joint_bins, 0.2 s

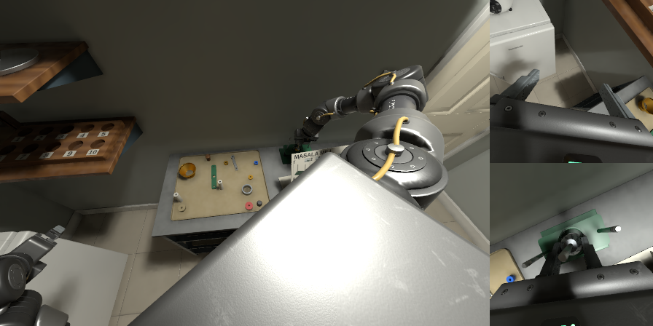R joints 73 80 -119 84 -30 -16 -41, 388 -705 136, 26 -27 -93, -72 -69 0, 35. L joints 12 1 11 135 -27 -102 29, 512 323 338, 69 21 -69, 29 -96 0, 110. Torso joints 945. Base. Head -41 54. Camera 106 -48 811, 45 -38 -81, -65 -76 0

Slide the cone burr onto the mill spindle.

119 122 126 122 138 130 130 55 128 128 128 128 128 128 128 255 128 128 128 128 128 128
